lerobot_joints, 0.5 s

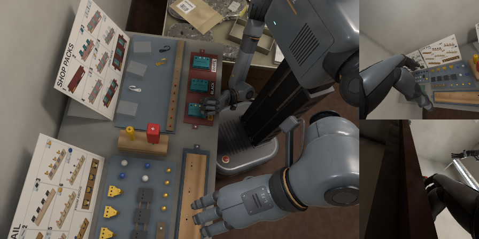R joints -13 15 -57 60 -132 -76 91, 332 -54 31, 89 -43 -15, 44 72 54, 8, tips 16 29 107, 25 62 109, 6 44 75, -13 40 66. L joints 21 87 13 124 84 -91 39, 500 347 558, 0 0 -100, -100 0 0, 96, tips 17 13 122, 29 -106 123, 6 -107 125, -18 -107 121. Torso joints 813. Base. Camera 628 347 1097, -17 -32 -93, -94 34 6
{"right_j1.pos": -13.0, "right_j2.pos": 14.8, "right_j3.pos": -56.5, "right_j4.pos": 59.6, "right_j5.pos": -131.6, "right_j6.pos": -76.3, "right_j7.pos": 90.6, "right_grip.pos": 8, "right_thumb_x.pos": 16.3, "right_thumb_y.pos": 28.6, "right_thumb_z.pos": 107.1, "right_index_x.pos": 25.3, "right_index_y.pos": 61.9, "right_index_z.pos": 109.1, "right_middle_x.pos": 5.6, "right_middle_y.pos": 43.6, "right_middle_z.pos": 74.9, "right_ring_x.pos": -13.1, "right_ring_y.pos": 40.2, "right_ring_z.pos": 66.2, "left_j1.pos": 21.2, "left_j2.pos": 87.1, "left_j3.pos": 13.5, "left_j4.pos": 123.9, "left_j5.pos": 83.6, "left_j6.pos": -90.5, "left_j7.pos": 38.8, "left_grip.pos": 100, "left_thumb_x.pos": 16.9, "left_thumb_y.pos": 12.6, "left_thumb_z.pos": 122.0, "left_index_x.pos": 29.1, "left_index_y.pos": -106.0, "left_index_z.pos": 123.5, "left_middle_x.pos": 5.6, "left_middle_y.pos": -106.9, "left_middle_z.pos": 124.6, "left_ring_x.pos": -18.0, "left_ring_y.pos": -107.0, "left_ring_z.pos": 121.0, "t1.pos": 812.9, "forward.pos": 0.0, "left.pos": 0.0, "turn_left.pos": 0.0}

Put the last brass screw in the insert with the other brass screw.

{"right_j1.pos": -15.8, "right_j2.pos": 17.3, "right_j3.pos": -55.4, "right_j4.pos": 67.6, "right_j5.pos": -132.1, "right_j6.pos": -73.0, "right_j7.pos": 87.7, "right_grip.pos": 4, "right_thumb_x.pos": 18.2, "right_thumb_y.pos": 32.9, "right_thumb_z.pos": 107.5, "right_index_x.pos": 25.3, "right_index_y.pos": 62.4, "right_index_z.pos": 109.1, "right_middle_x.pos": 5.6, "right_middle_y.pos": 43.7, "right_middle_z.pos": 75.0, "right_ring_x.pos": -13.2, "right_ring_y.pos": 40.2, "right_ring_z.pos": 66.3, "left_j1.pos": 21.2, "left_j2.pos": 87.1, "left_j3.pos": 13.5, "left_j4.pos": 124.0, "left_j5.pos": 83.6, "left_j6.pos": -90.5, "left_j7.pos": 38.9, "left_grip.pos": 100, "left_thumb_x.pos": 16.8, "left_thumb_y.pos": 12.6, "left_thumb_z.pos": 122.0, "left_index_x.pos": 29.1, "left_index_y.pos": -106.0, "left_index_z.pos": 123.5, "left_middle_x.pos": 5.6, "left_middle_y.pos": -106.9, "left_middle_z.pos": 124.6, "left_ring_x.pos": -18.0, "left_ring_y.pos": -107.0, "left_ring_z.pos": 121.0, "t1.pos": 813.4, "forward.pos": 0.0, "left.pos": 0.0, "turn_left.pos": 0.0}
